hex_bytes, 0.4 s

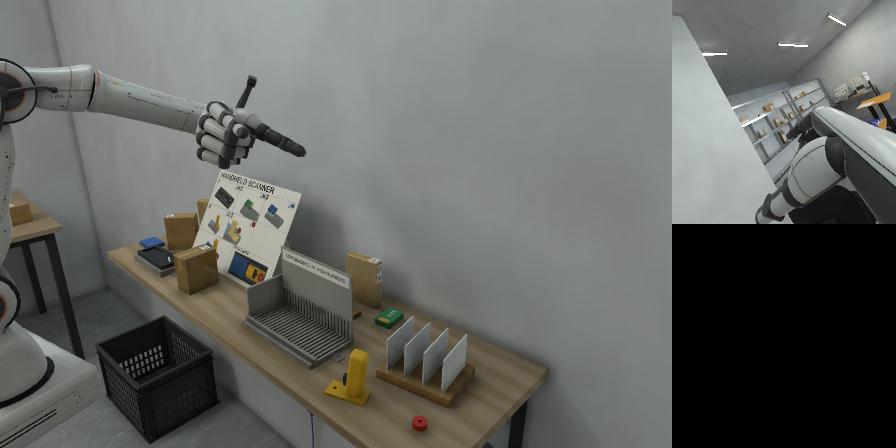R -118 152 827, 77 23 -60, -50 -37 -79, 93, tips 22 -11 177, 21 144 177, 9 62 106, -14 57 94, -30 55 85. Base. Camera 643, -1 35 94, 100 3 0

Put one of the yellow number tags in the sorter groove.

76964586894671965B6F68018408027FA7B480A8027FB7FA7F38097F780A800801800800800
